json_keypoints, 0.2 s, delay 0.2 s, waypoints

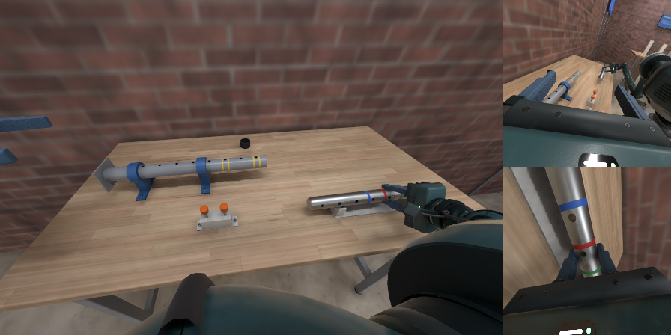R 311 -504 47, 85 -13 -52, 51 -8 86, 35. L 443 262 294, 14 -99 -7, -99 -14 1, 110. Base. Camera 111 -24 432, 73 -21 -65, -28 -96 0
{"right": {"points": [209.2, -489.3, 109.3, 296.5, -502.3, 23.4, 324.8, -506.7, 70.7]}, "left": {"points": [426.2, 380.5, 302.4, 378.3, 253.0, 294.9, 507.0, 271.0, 293.2]}, "base": [0.0, 0.0, 0.000]}

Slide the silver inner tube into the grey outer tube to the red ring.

{"right": {"points": [247.0, -488.1, 170.8, 322.4, -499.0, 77.5, 336.9, -501.3, 91.7]}, "left": {"points": [425.9, 380.9, 302.4, 378.0, 253.3, 295.0, 506.7, 271.3, 293.3]}, "base": [-0.5, 0.1, 0.000]}
